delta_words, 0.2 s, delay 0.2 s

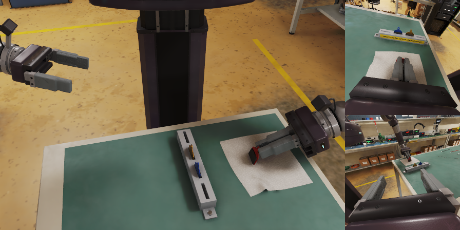R -222 404 586, 97 17 -15, -13 -10 -99, 94. L 192 522 462, -89 43 -13, -15 -1 99, 7. Base. Camera 556, -1 67 74, 100 1 0

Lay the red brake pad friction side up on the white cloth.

R right 0 tipaway 0 L right 16 down 4 away 4 tipaway 2 tipright 15 close 2 B500500500
